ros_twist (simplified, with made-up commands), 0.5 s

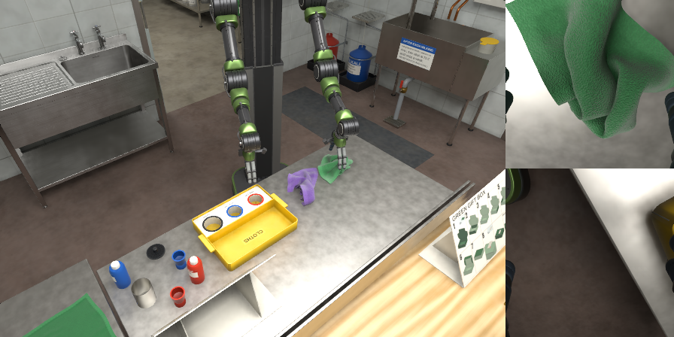R 600 -221 85, 0 0 -100, 100 0 0, 126, tips 0 -75 146, 12 74 147, -12 74 147. L 600 221 85, 0 0 -100, -100 0 0, 126, tips 0 75 145, 12 -74 147, -12 -74 147. Base. Camera 1880 -433 1216, -75 13 -65, 20 98 -3

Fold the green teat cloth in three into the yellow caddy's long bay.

right_twist: {linear: {x: 0.024, y: 0.032, z: 0.003}, angular: {x: 0.12, y: -0.10, z: 0.46}}
right_gripper: {position: 0.104}
right_thumb: {thumb_x: 0.000, thumb_y: 0.028, thumb_z: -0.001}
right_index: {index_x: 0.000, index_y: -0.028, index_z: -0.001}
right_middle: {middle_x: 0.000, middle_y: -0.028, middle_z: -0.001}
left_twist: {linear: {x: 0.024, y: -0.008, z: 0.013}, angular: {x: -0.12, y: -0.02, z: -0.43}}
left_gripper: {position: 0.105}
left_thumb: {thumb_x: 0.000, thumb_y: -0.028, thumb_z: 0.001}
left_index: {index_x: 0.000, index_y: 0.029, index_z: 0.001}
left_middle: {middle_x: 0.000, middle_y: 0.029, middle_z: 0.001}
cmd_vel: {linear: {x: 0.000, y: 0.000}, angular: {z: 0.000}}
